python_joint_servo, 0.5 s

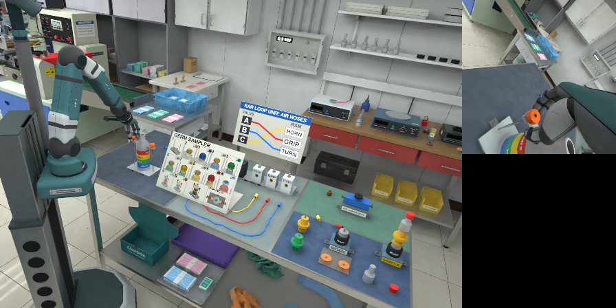R joints -54 11 134 -3 -11, 321 369 1033, 10 -5 -99, 47 88 1, 36, tips 16 20 124, 24 71 125, 6 71 125. Torso joints 701. Base. Camera 335 -1233 1786, 29 83 -47, 95 -29 9
arm.servo_j([-0.936, 0.199, 2.332, -0.048, -0.184])
arm.gripper.move(0.036)
arm.move_thumb(0.016, 0.020, 0.124)
arm.move_index(0.024, 0.071, 0.125)
arm.move_middle(0.006, 0.071, 0.125)
torso.move(0.701)
base.move(0.000, 0.000, 0.000)

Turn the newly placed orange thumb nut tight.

arm.servo_j([-0.989, 0.178, 2.417, -0.222, -0.670])
arm.gripper.move(0.023)
arm.move_thumb(0.015, 0.027, 0.124)
arm.move_index(0.024, 0.065, 0.125)
arm.move_middle(0.006, 0.065, 0.125)
